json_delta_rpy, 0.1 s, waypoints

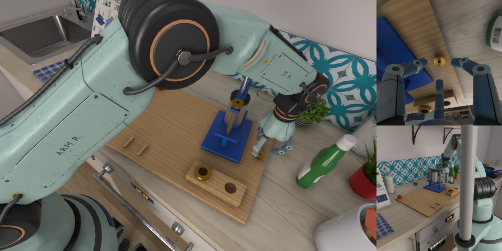R 518 -303 75, -1 0 -100, -71 -71 1, 55, tips 0 -36 146, 31 17 146, -31 18 146. Base. Camera 72 -299 590, 54 36 -77, 60 -80 5

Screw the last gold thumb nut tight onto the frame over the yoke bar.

{"arm": {"position": {"x": -0.6, "y": 0.7, "z": -13.0}, "rotation": {"roll": -0.1, "pitch": -0.2, "yaw": 0.0}, "thumb": {"thumb_x": 0.0, "thumb_y": 0.0, "thumb_z": -0.3}, "index": {"index_x": 0.6, "index_y": -1.7, "index_z": -0.2}, "middle": {"middle_x": -0.2, "middle_y": 0.0, "middle_z": 0.0}}, "base": {"forward": 0.4, "left": 0.0, "turn_left": 0.0}}
